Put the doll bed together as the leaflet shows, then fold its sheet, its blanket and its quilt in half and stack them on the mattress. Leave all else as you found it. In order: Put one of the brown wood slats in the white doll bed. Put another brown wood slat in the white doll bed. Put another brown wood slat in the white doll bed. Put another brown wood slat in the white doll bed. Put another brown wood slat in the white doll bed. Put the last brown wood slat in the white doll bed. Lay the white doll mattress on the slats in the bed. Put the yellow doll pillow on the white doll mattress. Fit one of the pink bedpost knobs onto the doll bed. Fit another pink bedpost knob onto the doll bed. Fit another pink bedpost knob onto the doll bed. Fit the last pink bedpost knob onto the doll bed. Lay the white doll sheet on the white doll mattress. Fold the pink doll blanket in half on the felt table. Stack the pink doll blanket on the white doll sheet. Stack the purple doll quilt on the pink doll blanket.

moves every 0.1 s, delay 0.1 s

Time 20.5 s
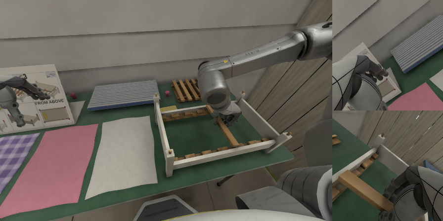C546 R557601331500600501597500526019t516533634i525568636m507568635r489567632e607514324 L389567318500600500521500402104t509510633i525388635m506387635r489387631e345532224 E488546

R500509498t500516495
R500509499t500516495
R501509499t500516495
R501508499t500516495
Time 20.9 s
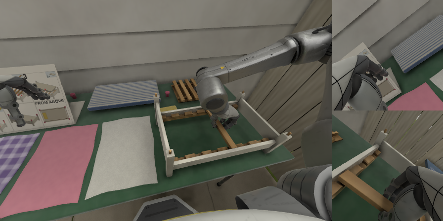C546 R557605331500600501597500526019t516533634i525568636m507568635r489567632e606517326 L389567318500600500521500402104t509510633i525388635m506387635r489387631e345532224 E488546

R501507499t500516495r500496499
R501505500t500516495
R501503500t500516495m499495498
Rt500516495
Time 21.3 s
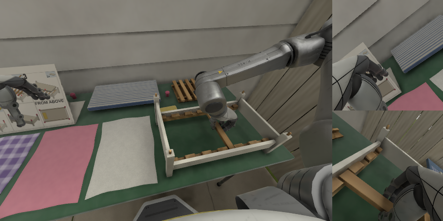C546 R557608330500600501597500526019t516532634i525568636m507568635r489567631e606519327 L389567318500600500521500402104t509510633i525388635m506387635r489387631e345532224 E488546

Rt500516495m500496498
Rt500517495
Rt500517495
Rt500513497i499494498m500497499r500498499
Rt500504499i500498499m500499500r500499500
Rt500499500i500501500m499500500r500501500
Rm500501500
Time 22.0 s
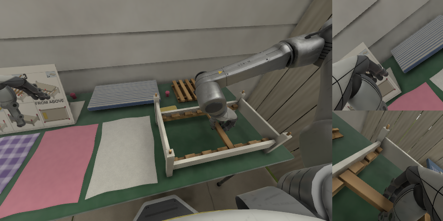C546 R557608331500600501597500526020t515532634i525568635m507568635r489567631e606519327 L389567318500600500521500402104t509510633i525388635m506387635r489387631e345532224 E488546

R500501499i500501500m500501500r500501500
Rt500499500i500501500m500501500r500501500
Rt500497500i500503500m500503500r500503500
Rt499495500i500506500m500505500r500507500
